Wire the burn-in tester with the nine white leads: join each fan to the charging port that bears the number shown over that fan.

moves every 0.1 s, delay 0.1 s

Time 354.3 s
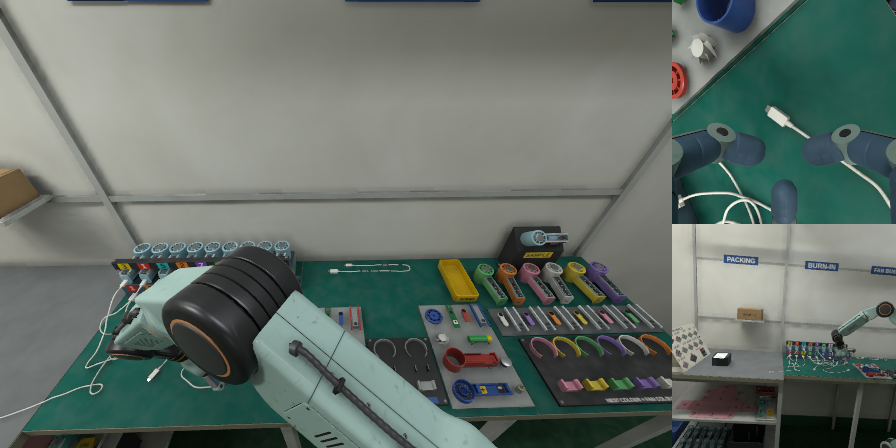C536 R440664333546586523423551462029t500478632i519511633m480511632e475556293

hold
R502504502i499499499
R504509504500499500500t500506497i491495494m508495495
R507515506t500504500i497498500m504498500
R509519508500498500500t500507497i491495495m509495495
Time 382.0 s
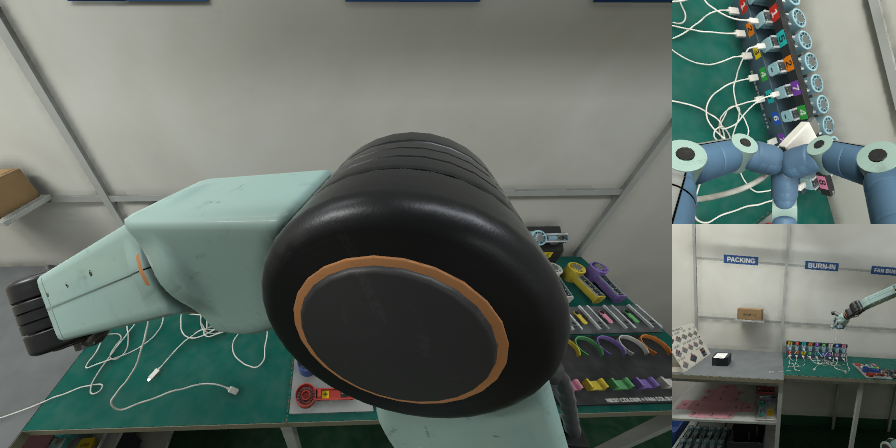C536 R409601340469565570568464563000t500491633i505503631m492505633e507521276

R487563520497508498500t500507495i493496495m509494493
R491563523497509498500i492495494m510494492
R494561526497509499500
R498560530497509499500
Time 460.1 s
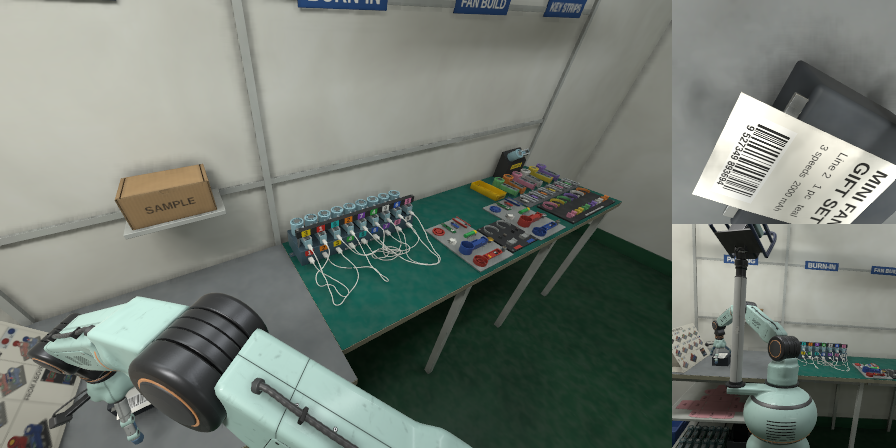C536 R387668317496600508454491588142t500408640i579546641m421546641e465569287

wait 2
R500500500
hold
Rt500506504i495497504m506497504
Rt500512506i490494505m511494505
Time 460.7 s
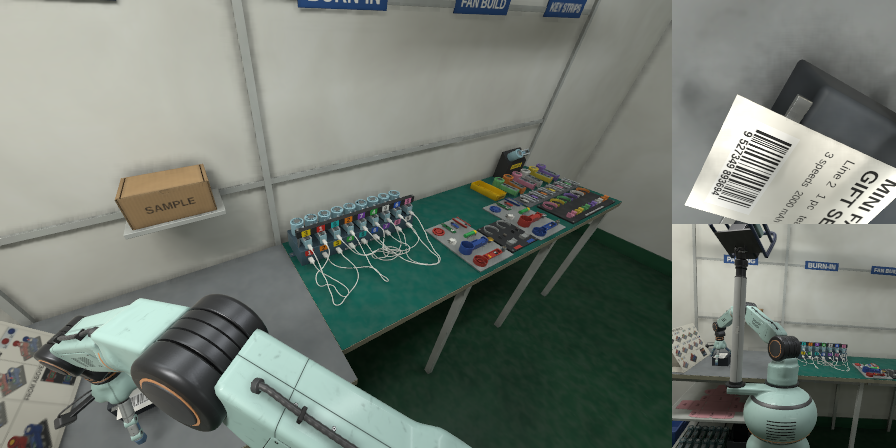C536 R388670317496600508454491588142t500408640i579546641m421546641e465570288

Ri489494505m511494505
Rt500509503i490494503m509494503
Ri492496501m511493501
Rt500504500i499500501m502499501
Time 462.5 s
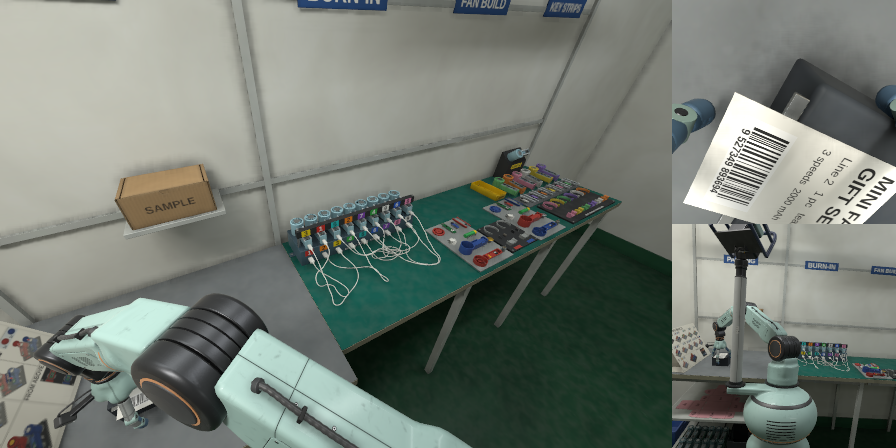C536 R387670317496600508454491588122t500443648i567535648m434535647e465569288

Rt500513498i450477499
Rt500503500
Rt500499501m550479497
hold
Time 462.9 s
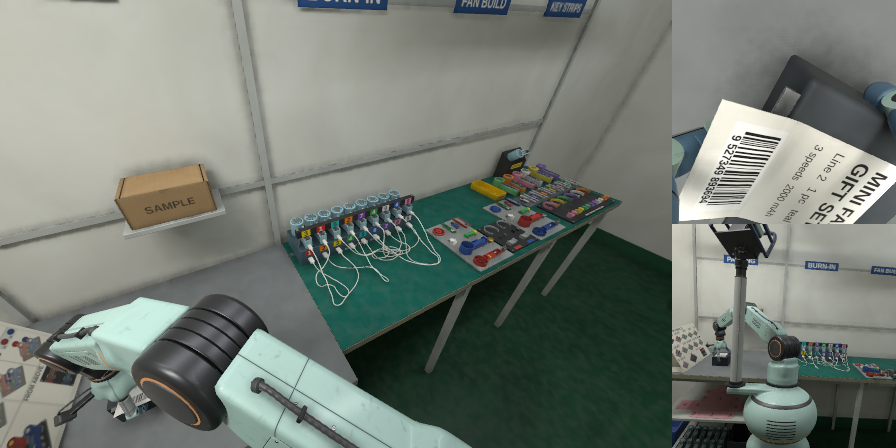C536 R387669318495600509454490588101t500467646i565529648m435530648e465570288

Rt500473500i486498498m513497498
Ri484497497m515497498
Ri482497496m518497497
Ri478495498m522495499
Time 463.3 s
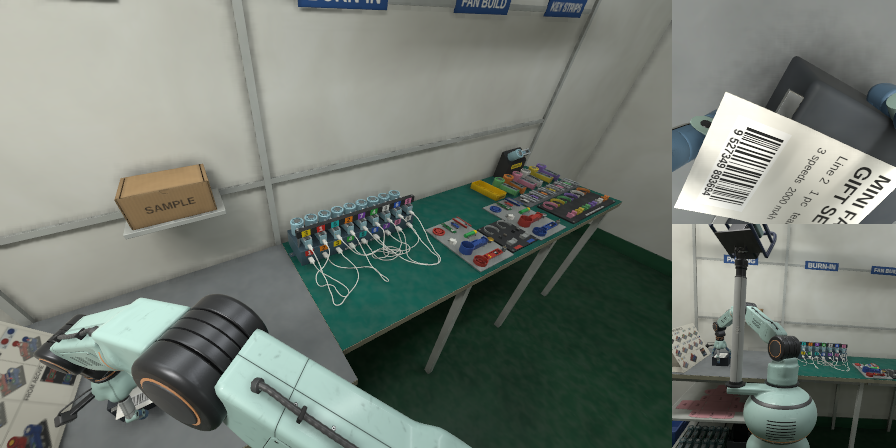C536 R387670318496600508454491588117t500447647i566532645m435533645e465570288

Ri475494500m525494500
Ri473493501m527493501
Ri470492501m529492501
Ri468491501m532491501
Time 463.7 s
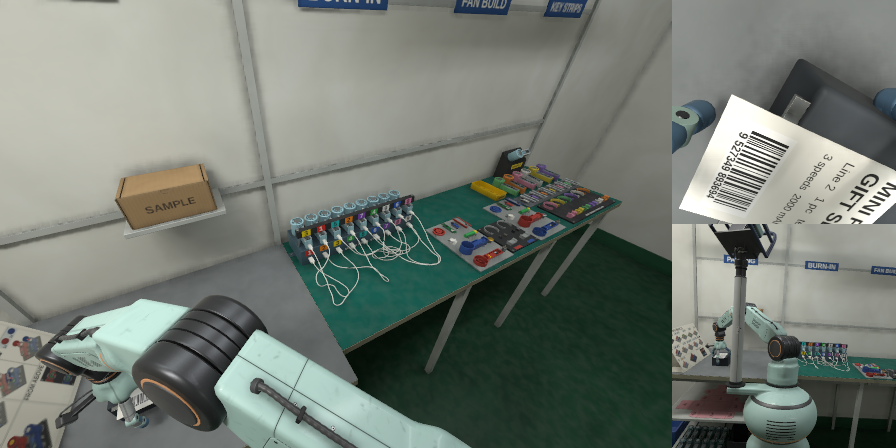C536 R388671317496600507454492588122t500440647i565535642m435535643e465570288

Ri465490501m534490501
Ri463490501m536489501
Ri460489501m539488501
Ri458488500m541487500
Ri455487500m543486500
Ri453487499m546485499
Ri451486498m548485498
Ri448485497m550484497
Ri446485496m552483496
Rm553484496
Rm554484496
Ri445486495m554485496
Ri445487495
Rm555486495
Ri444488495
Rm555487495
Ri444489495
Rm556488495
Ri443489495
Rm556488495
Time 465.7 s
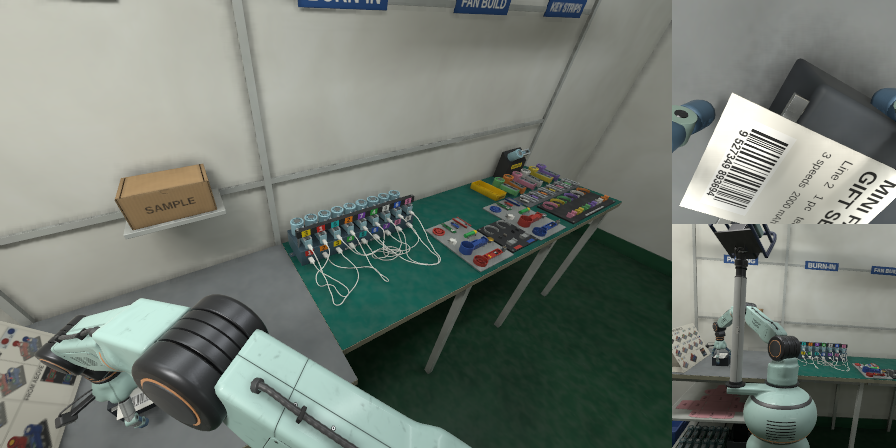C536 R388670317496600508454491588122t500439647i564534644m436535644e465570288

Ri443490494
Rm557489494
Ri442490494
Ri442491494
Rm557489494
hold
Rm558490494
Ri441491494
Ri441492494
Rm558490494
Rm558490494
R500495499
R500490499i441492493m558490494
R500482499
R500472499
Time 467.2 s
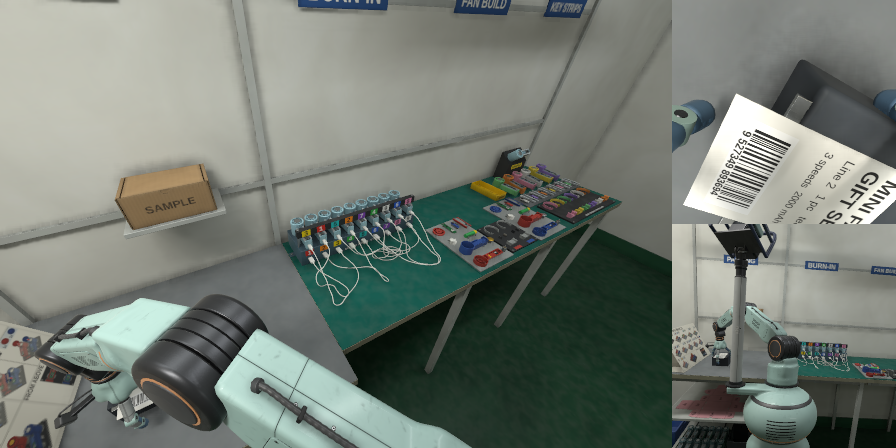C536 R388670317497600507453493588123t500439647i564536644m436536644e466570288

R500462500m559491493
R500458501i440493493m559493493
R502461502
R505464503
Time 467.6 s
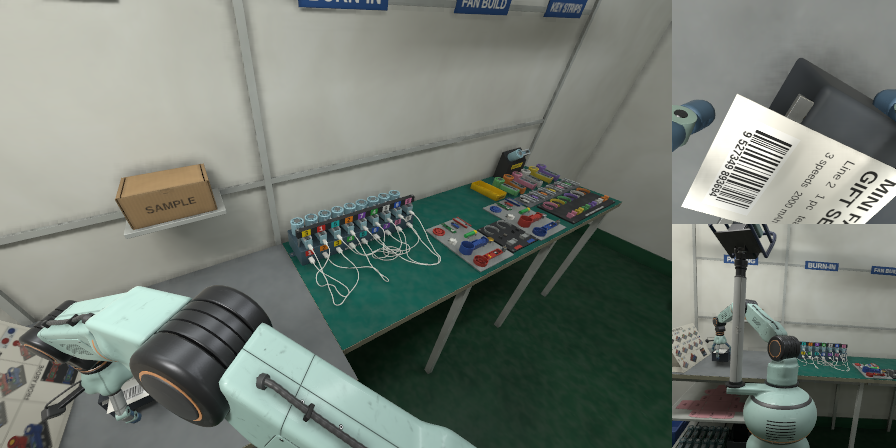C536 R388659317497600506454494588122t500439647i564536645m436534645e468565287

R511472506m559493493
R517479509m559494493
R523485514
R529489517i440493492m560494492
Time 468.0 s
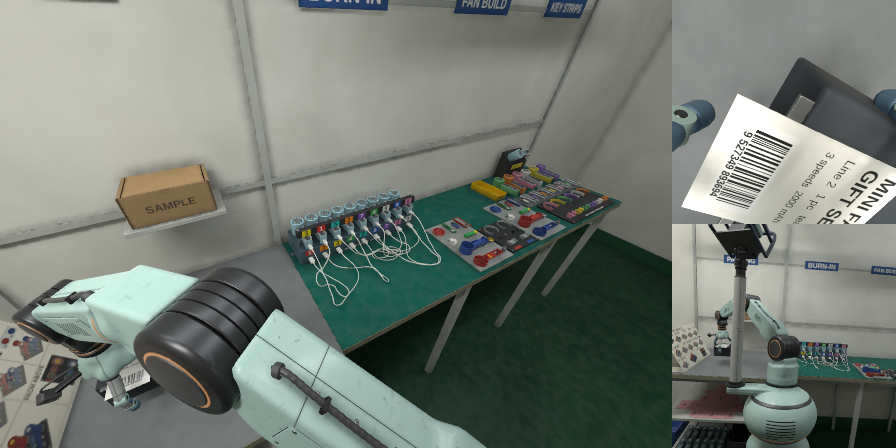C536 R392650319497600506454494588122t500439647i565536645m436535645e472558288

R535492520m560495492
R539493523i439494492
R543493526
R546492528
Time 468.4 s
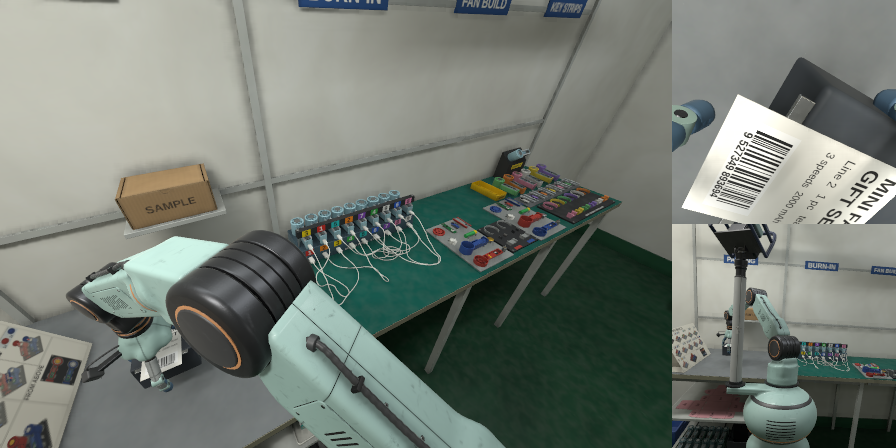C536 R406649328497600506454494588122t500439647i564536645m436535645e481548292

R548492528m561496492
R549492529
R549493529
R548493529
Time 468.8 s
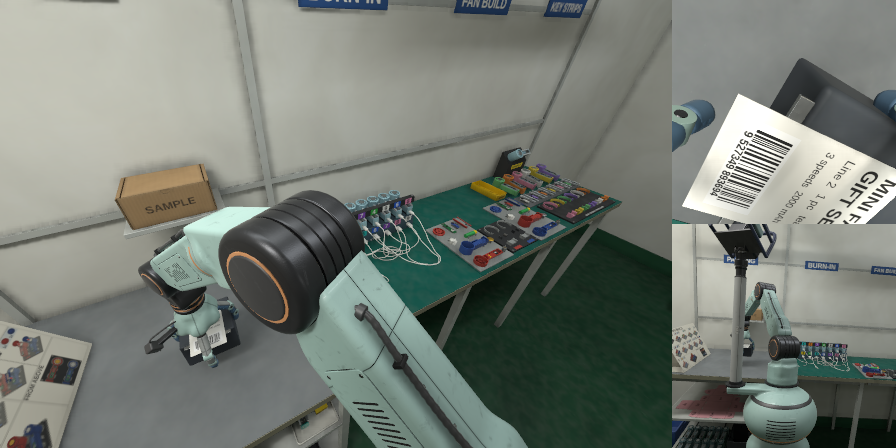C536 R427649341497600505454494588122t500439647i564537645m436535645e492540297

R548493529i439494492m562497491
R548493529
R548493528
R548493528
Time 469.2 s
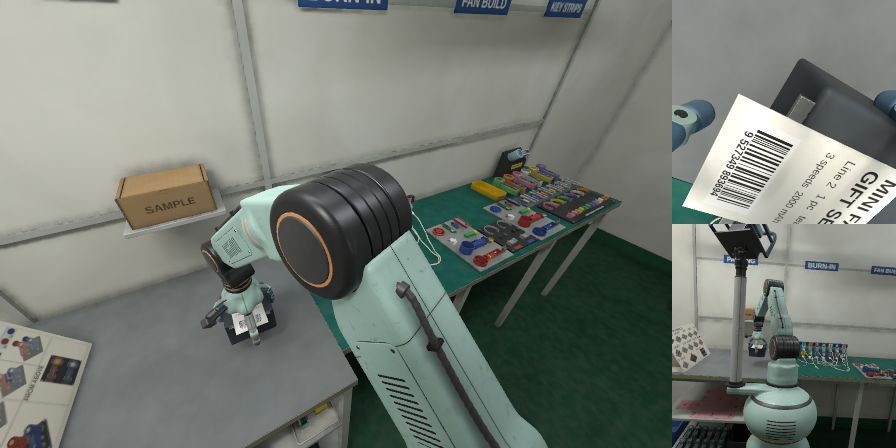C536 R447649353496600505454494588123t500439647i564537645m436535645e502535301

R548492529m562498491
R548493529
R549493529
R548493528
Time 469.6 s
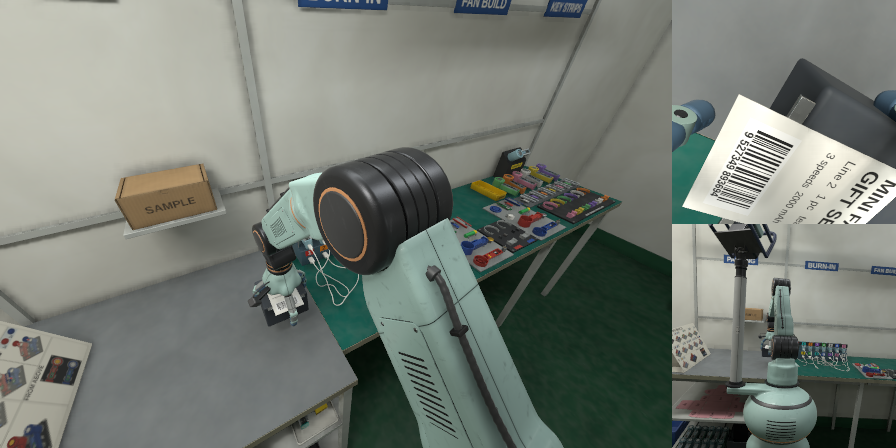C536 R468649366496600505454494588123t500439647i564537645m436535645e512533306

R548492529
R547493529
R547493528
R546493527
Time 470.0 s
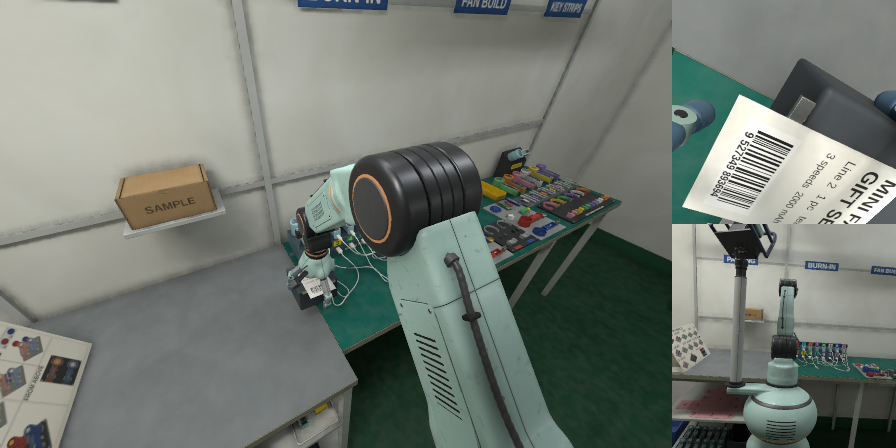C536 R489649379497600505454494588123t500439647i564537645m436535645e520534311

R541492525
R537493523
R532494520
R527496518
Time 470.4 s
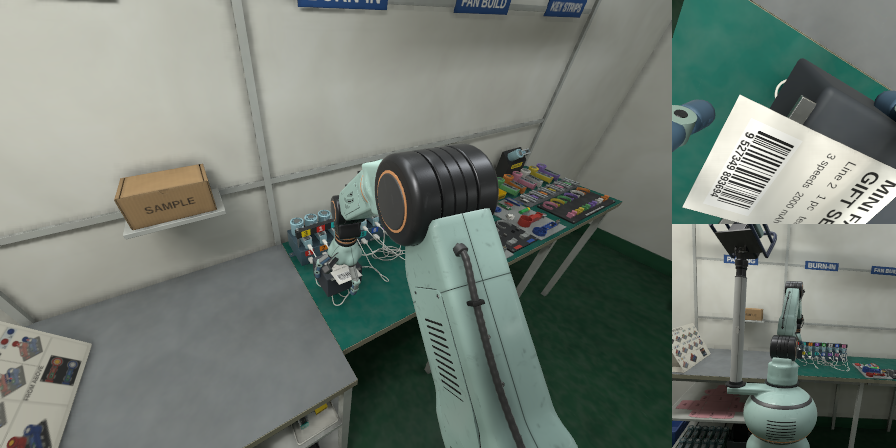C536 R508649390497600505454494588123t500439647i564537645m435535645e527536317

R520499515
R512504513
R504512511
R498517509502500501500
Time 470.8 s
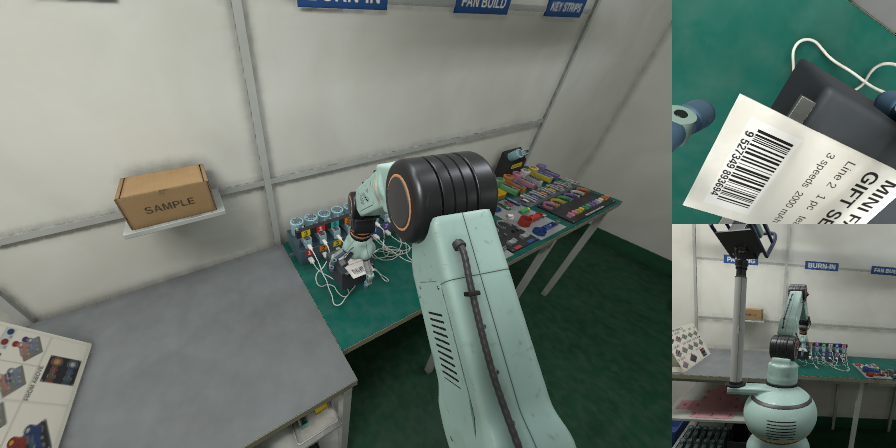C536 R517652397497600506454494589123t500439647i564537645m435535645e530540322

R496521507
R497523504
R498519502
R499514500
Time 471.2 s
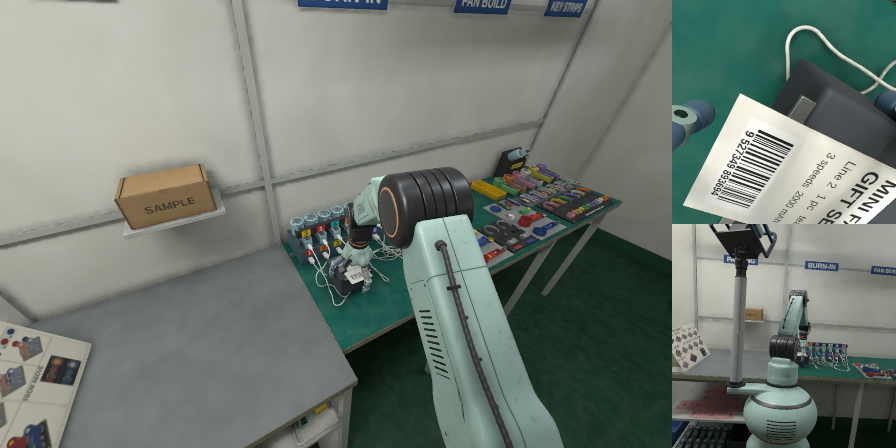C536 R516664401497600505454495589123t500439647i564537645m436535645e529549328

R500507499
R500505499
R500505500
hold
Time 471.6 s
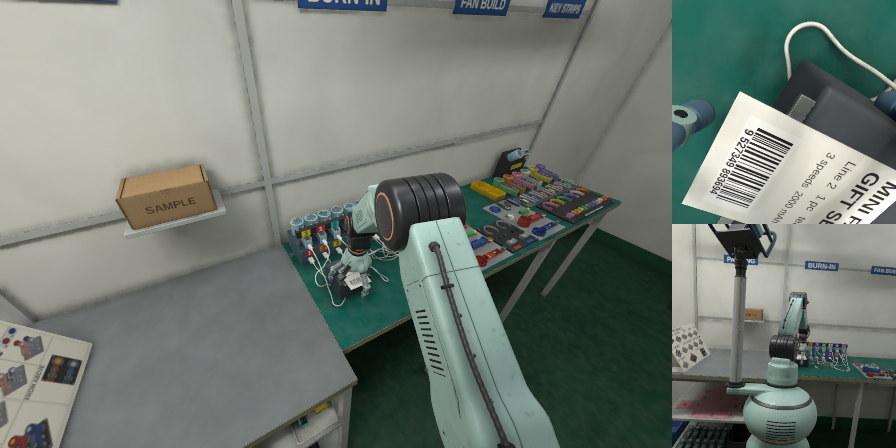C536 R516669402497600507454492588123t500439647i564537645m436535645e528551331

hold
R500504500t500490500i449501500m553507499
Rt500475498i461509505m541515503
Rt500471494i468513504m533520503
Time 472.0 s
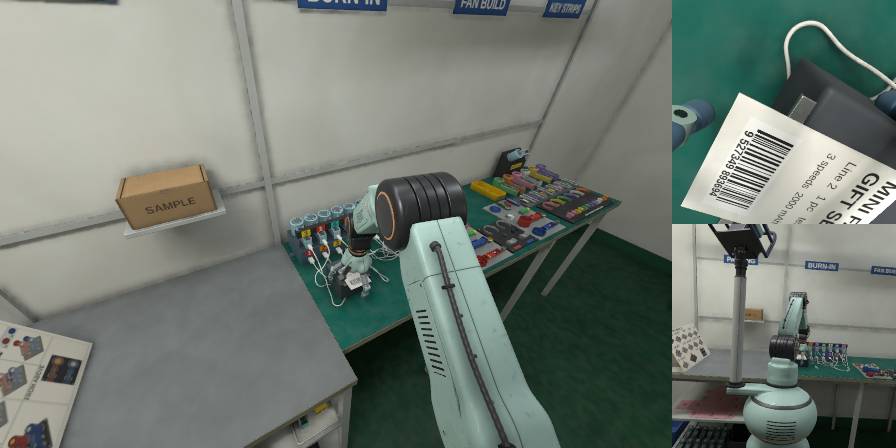C536 R516669402496600508454491588124t500438647i564538645m436535645e528550330

Rt500479494i471513504m530520502
R498505502499500500500i472511503m528516501
Ri473511502m527515500
Ri476507503m525513500
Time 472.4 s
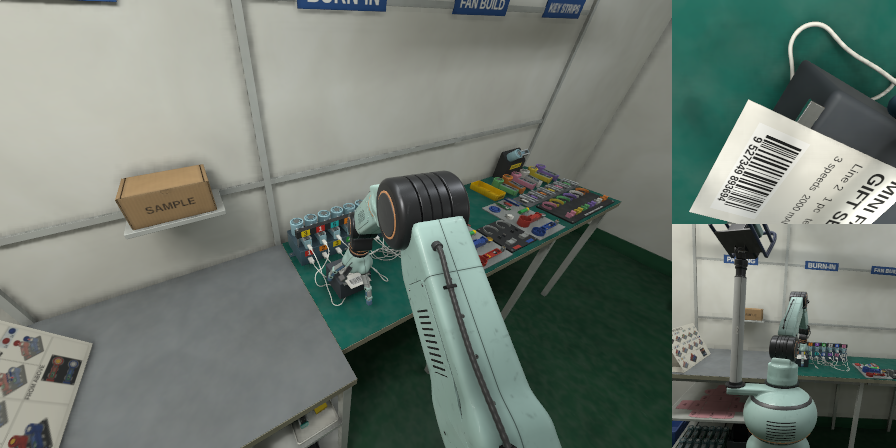C536 R516669401496599509454490588142t500409641i568547645m433548646e528550330

Ri478506503m523512501
Ri481505503m520509501
R498505502i483504502m518507501
Ri485504502m517505502
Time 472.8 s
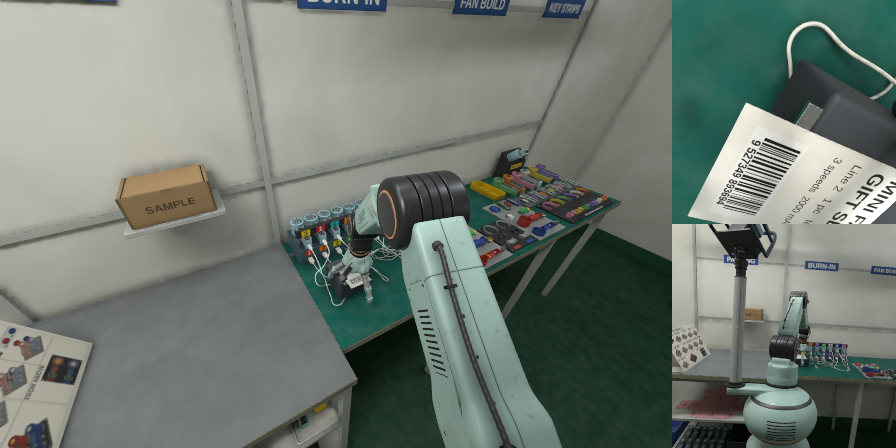C536 R516669401495599509455489588142t500408641i568549645m432554644e529550330

Ri487504502m514504502
Ri490504502m512503502
Ri492503501m510501502
Ri493503501m508500502
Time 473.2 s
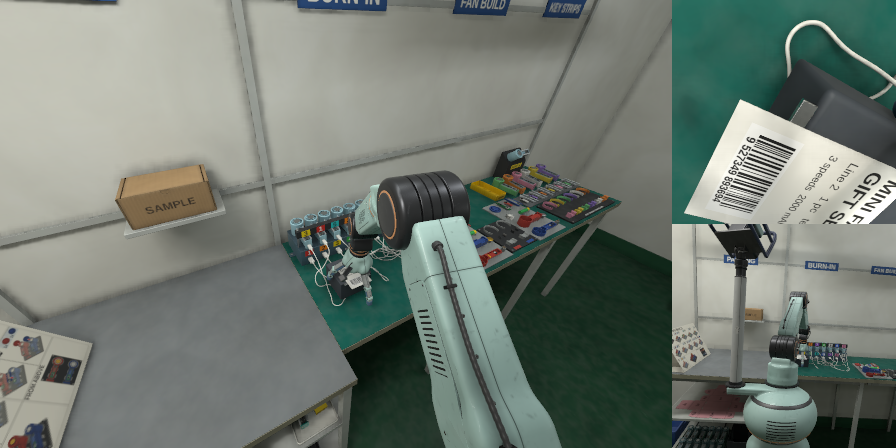C536 R516669402495599509454489588142t500408641i568550644m433555643e529550330

Ri495502500m506499501
Ri497501500m504499501
Ri499501500m503498501
Ri501500500m501498501
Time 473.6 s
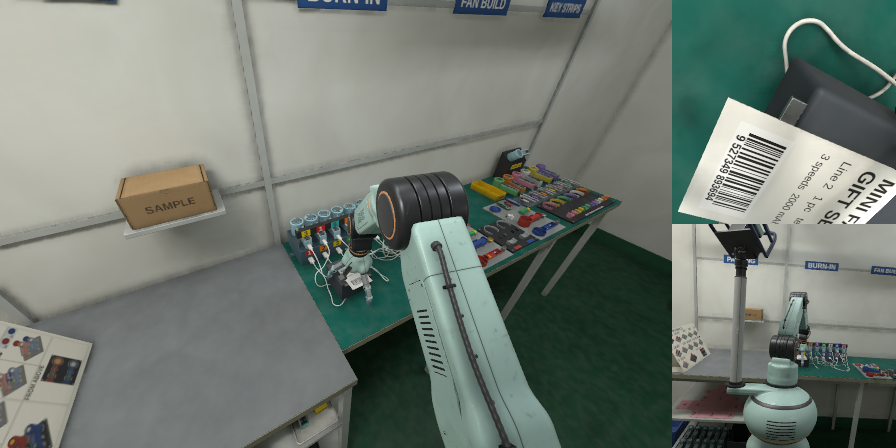C536 R516669402496599509454490588142t500408641i568551643m432554643e529550330

Ri503499500m499498501
Ri504498499m498497500
Ri504498499m497497500
Ri506497498m497497500
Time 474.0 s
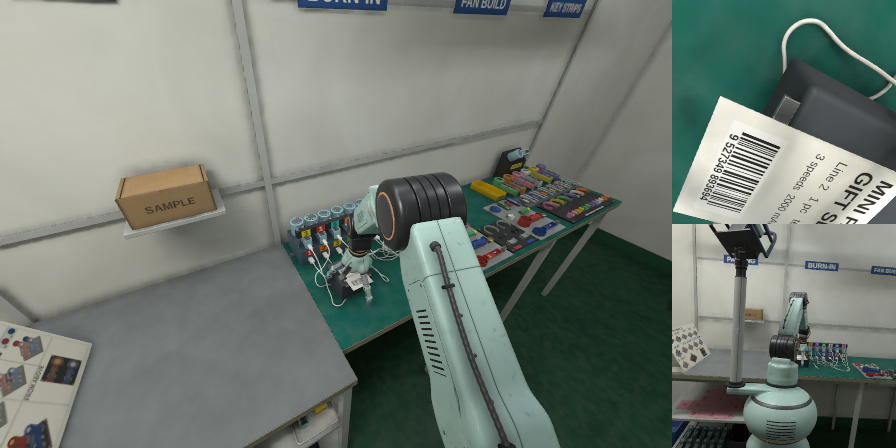C536 R516670402496600508454491588142t500408641i572550643m429552642e528551330

Ri506497498m496497500
Rm495495500
Rm495496499
Ri502499500
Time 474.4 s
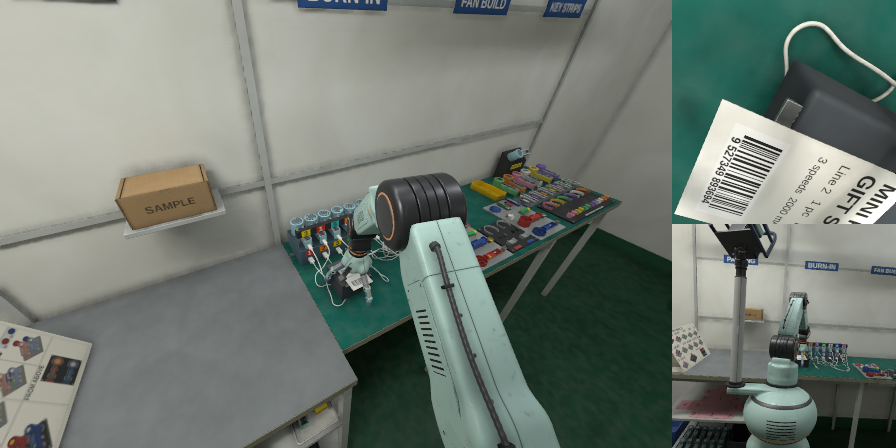C536 R516670401496600508454491588142t500408641i578547641m424548642e528551330

hold
R500499500
R500496500
R500492500
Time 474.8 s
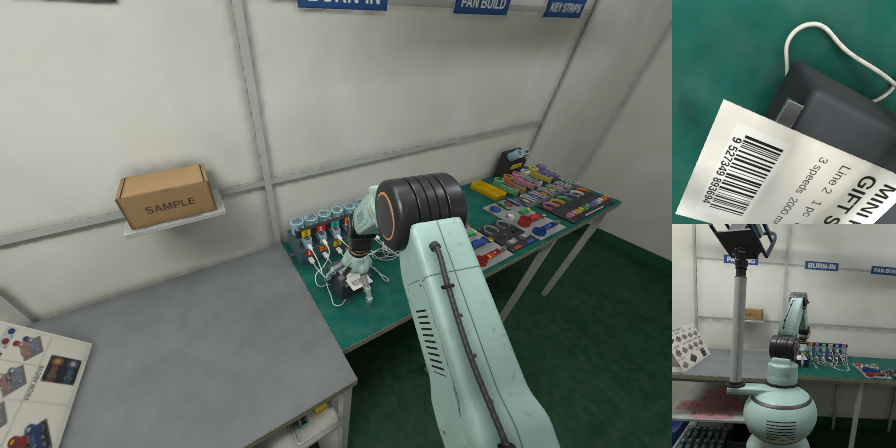C536 R516670401496600508454491588142t500408641i580546641m421546641e528551330

R501488499
R501484498
R501479498
R501475498
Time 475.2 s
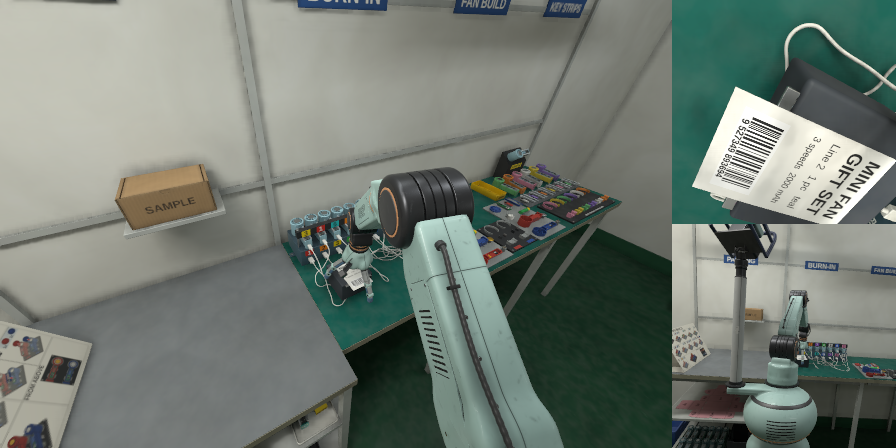C536 R516664401496600508454491588142t500408641i580546641m421546641e529548328

R501476498
R501478498
R501482499
R501487499
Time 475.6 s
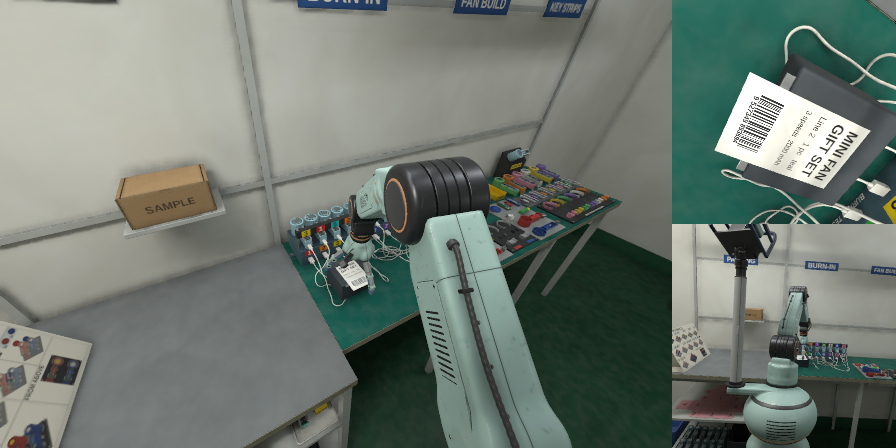C536 R516654400496600508454491588142t500408641i580546641m421546641e530542324

hold
R500498500
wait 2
Ri499500500
Rt500502501i498499501m501500501
Rt500505503i495498503m504498503
Rt500508505i493496505m507496505
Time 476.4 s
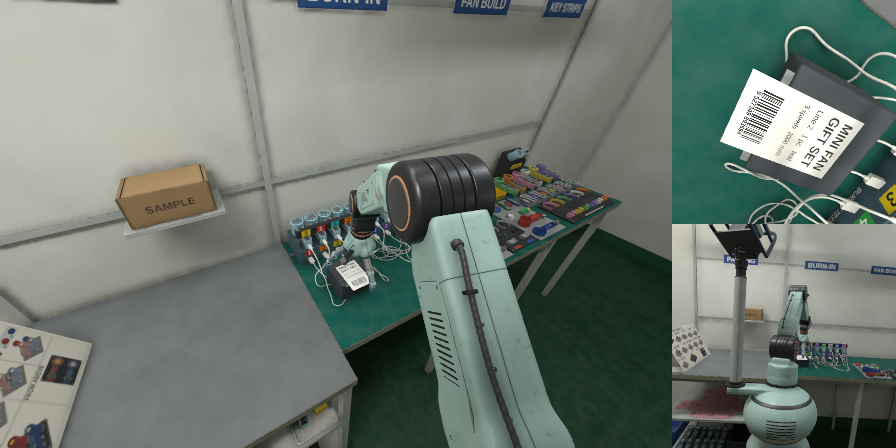C536 R517651400496600508454491588142t500409641i579545641m421546641e530541323

Rt500508505i493496505m507496505
hold
hold
hold
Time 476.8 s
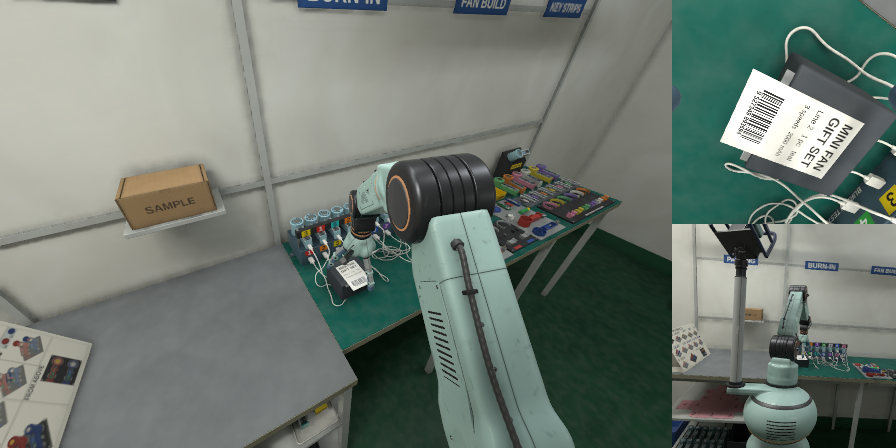C536 R517651400496600508454491588142t500417646i572542646m428542646e530541323

hold
R498492499500499500500t500507500i493496500m507496500
R494484498500498499500t500512500i489494500m511494500
R484478494499494498500
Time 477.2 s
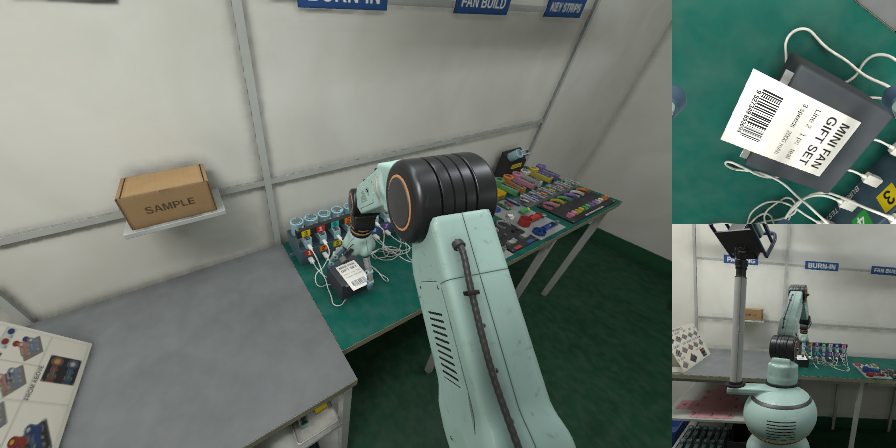C536 R516649399496600508453492588140t500422647i567539647m432539647e530540322

R473477490499489496500t500508499i491495499m509495499
R461478485499485494500t500506500i491494500m509495500
R452481480498481493500t500506500i490494500m509494500
R448484477498479492500t500506500i490494500m510494500
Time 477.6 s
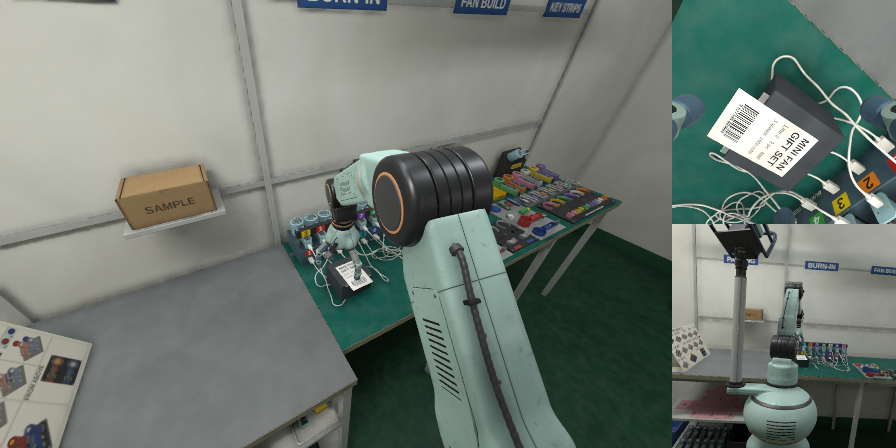C536 R502639394502600506437497578114t500433647i555532647m445532647e525537317

R447487475499479492500t500507500i490494500m510494500
R447487474500479491500t500507500i490494500m510494500
R449488472501479491500t500508500i490494500m510494500
R452488471502479492500t500508500i490494500m510494500
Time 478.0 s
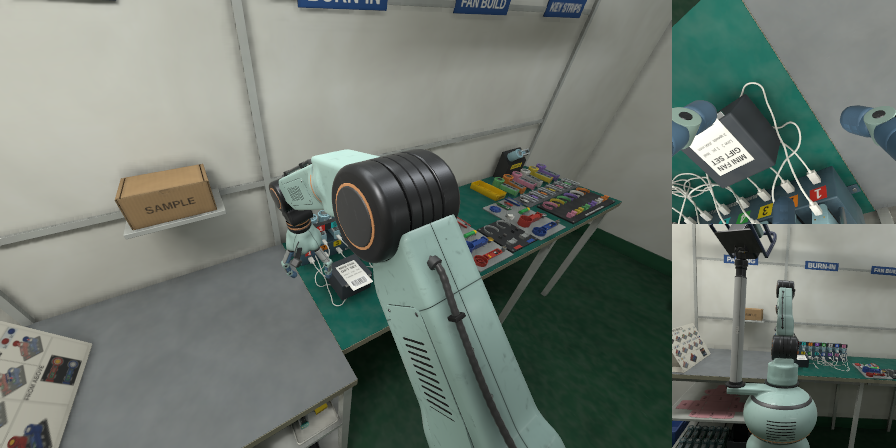C536 R480633383513599507416507554090t500442647i544525647m456525647e514536311

R453486470502480492500t500509500i490494500m510494500
R454484469503480492500t500509500i489494500m511494500
R454484468504480492500t500510500i490494500m511494500
R455482466504481492500t500512500i495497500m505497500
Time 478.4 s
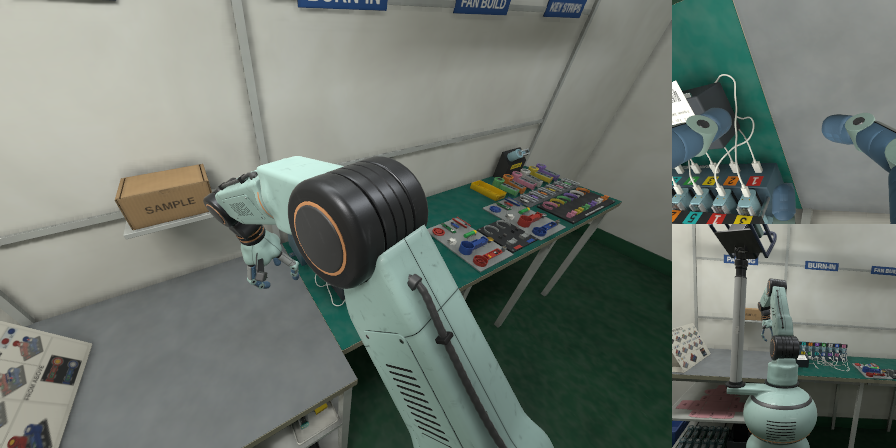C536 R459627370522596517405517526065t500452647i532518647m468519647e505535303

R457481465505482492500t500512500i496498500m505497500
R459479464506482493500t500512500
R461478463507482494500t500505499i492495498m508495498
R462477461507483494500t500516494i477487490m522487490
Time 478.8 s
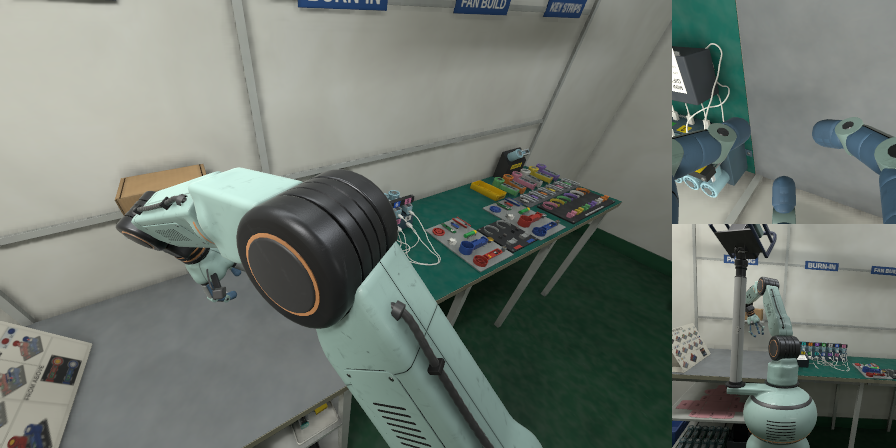C536 R441618355526591532404527501047t500467647i527515647m474515647e496534294

R463476460507483494500t500506499i493496498m506496498
R465475459508484495500t500500501i506504502m494504502
R467474457509484496500
R469473456509485496500
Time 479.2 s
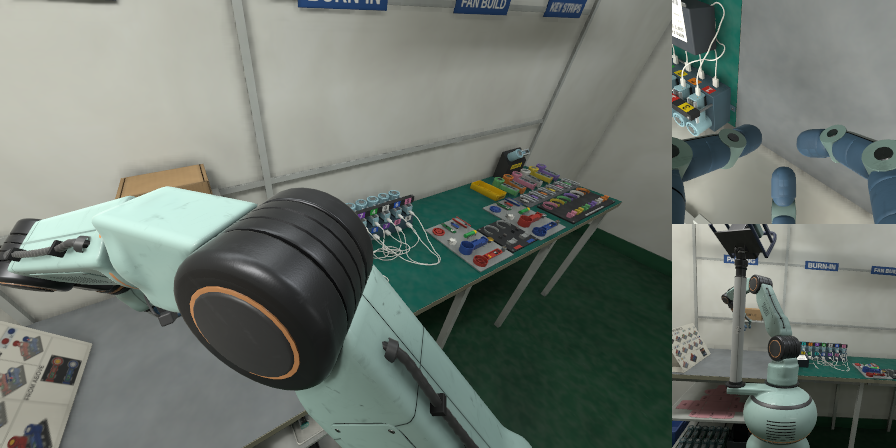C536 R425607338523584549409536481033t500472646i520511645m480511645e491533283

R472473457509486497500
R477476462508488498500
R482479467507490499500
R487484474505493499500
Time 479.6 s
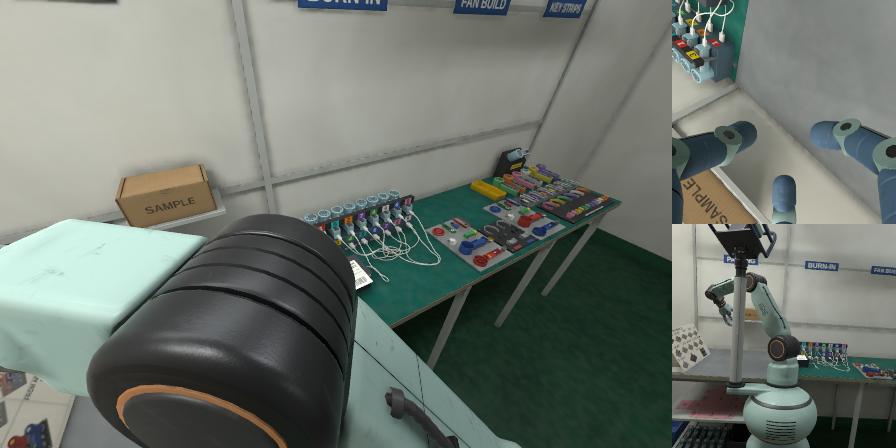C536 R413596321515576563416543468043t500470647i526515647m475515647e489532272

R491488482504495499500
R495494491
hold
hold
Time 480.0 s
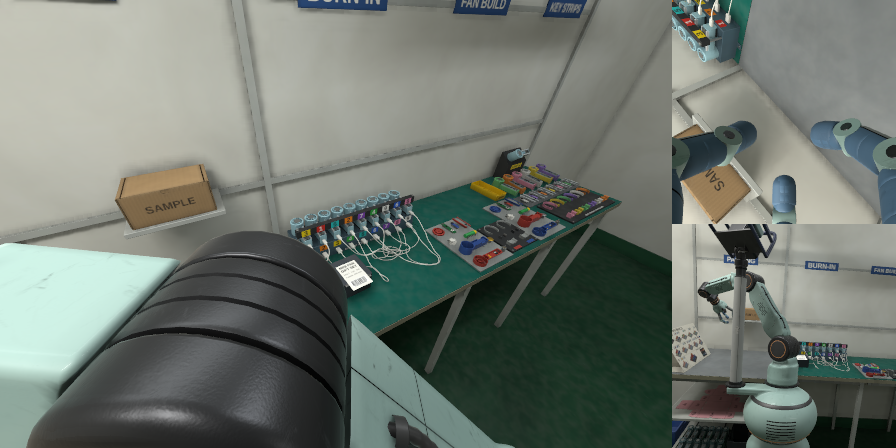C536 R409591314512573568418546465044t500470647i526515647m474515647e488531268

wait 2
B500501500
B501503500
B501507500
B502512500
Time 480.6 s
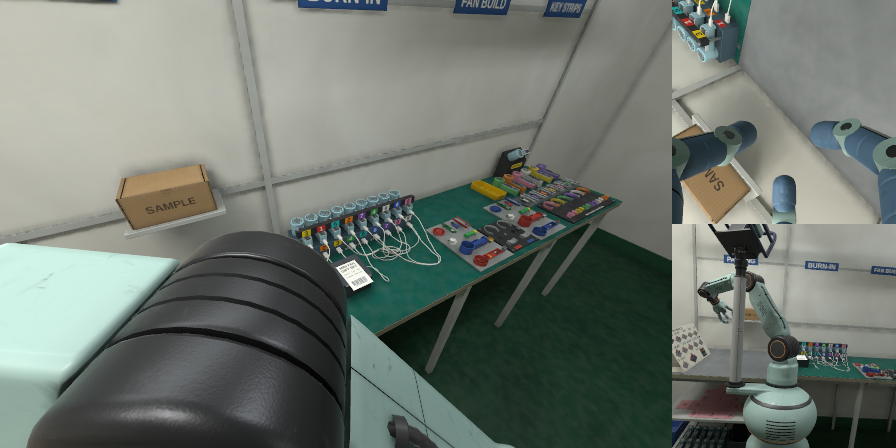C536 R409591314512573567418546465044t500470647i526515647m474515647e488531268

B503517500
B503520500
B504523500
B504526500
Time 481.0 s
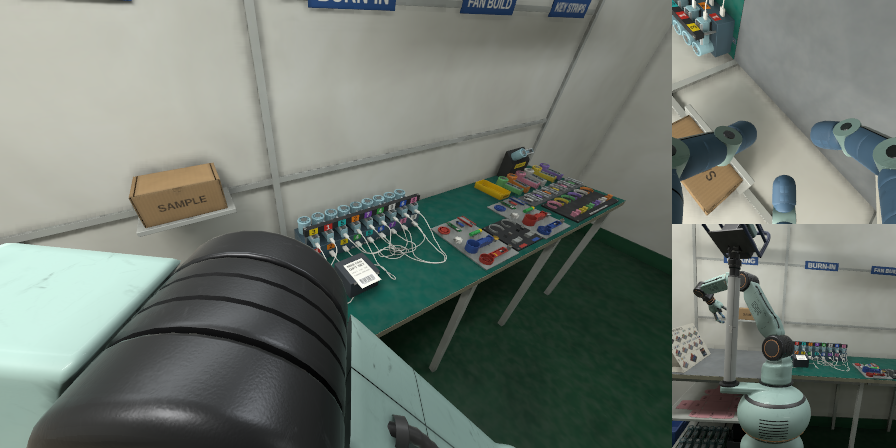C536 R409591314512573567418546465044t500470647i526515647m474515647e489531268

B505529500
B505532500
B505533500
B506535500
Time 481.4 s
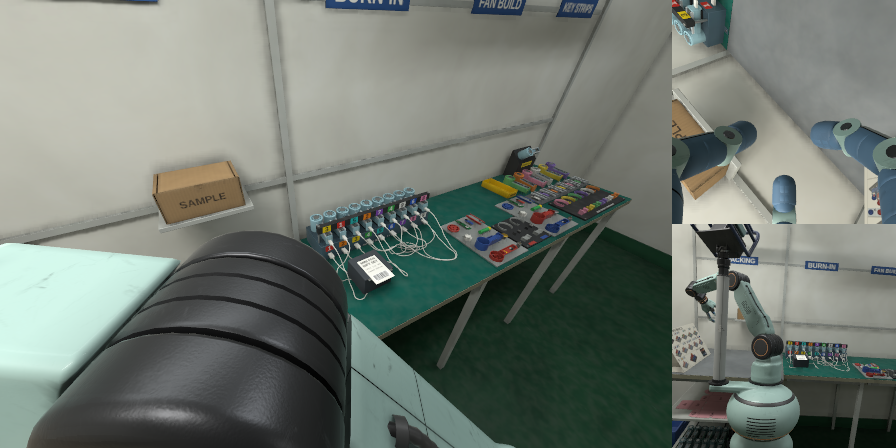C536 R409591314512573567418546465044t500470647i526515647m474515647e490531268

B506536500
B506538500
B506538500
B506538500
